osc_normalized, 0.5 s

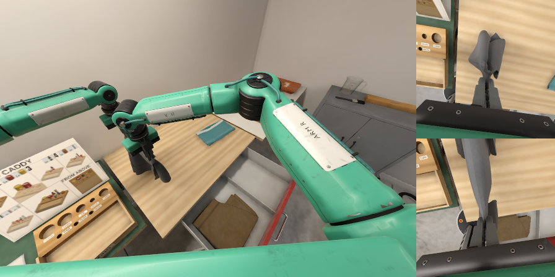R 493 213 483, 0 -1 -100, 70 -71 0, 4. L 638 353 484, 0 0 -100, 69 -72 0, 4. Base. Camera 138 -1 939, 70 -5 -71, -6 -100 0

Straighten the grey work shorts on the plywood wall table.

[-0.130, -0.168, -0.299, 0.000, 0.000, 0.000, 0.93, -0.134, -0.165, -0.303, 0.000, 0.000, 0.000, 0.92, 0.000, 0.000, 0.000]
